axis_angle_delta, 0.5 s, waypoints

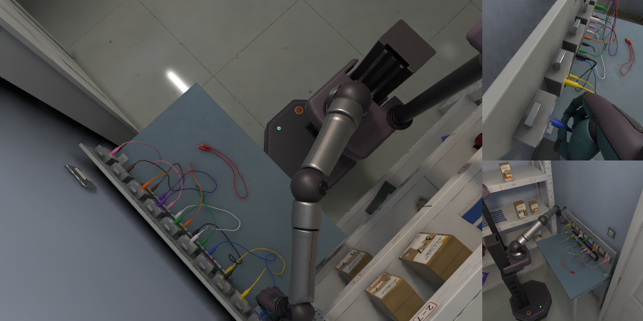R 719 318 200, 38 41 -83, 0 -90 -44, 0, tips 17 36 106, 18 57 108, 7 45 63, -10 43 56, -22 42 51. Base. Camera 570 37 1497, -10 -11 -99, -73 68 0

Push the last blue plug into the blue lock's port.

position: 1.3 0.1 0.2; rotation: -0.33 -0.61 0.72 0.1; gripper: 0.0; thumb: 0.4 2.8 -2.0; index: 0.7 -2.7 -2.2; middle: 0.0 -0.1 0.1; ring: -0.1 0.0 0.0; little: 0.0 0.0 0.0
base: 0.0 0.0 0.0
